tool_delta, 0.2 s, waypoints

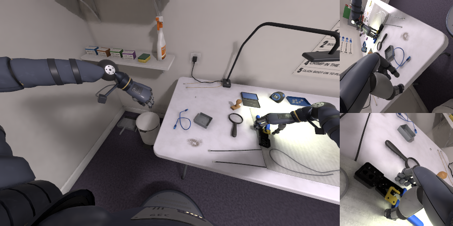R 542 550 350, 0 100 0, -93 0 36, 73, tips 15 3 124, 21 91 126, 4 91 126, -13 92 122, -27 90 109. L -116 399 400, 7 94 34, -93 -6 35, 8, tips 15 -30 124, 15 -64 126, 7 -44 74, -10 -40 66, -21 -39 59. Base. Head 9 49. Camera 1313, 0 75 66, 100 0 0

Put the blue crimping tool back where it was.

R500500460500500500501t500500500i500500500m500500500r500500500l500502500 L499500500500500500499t500500500i500501500m500500500r500500500l501500499 B500500500 E505499
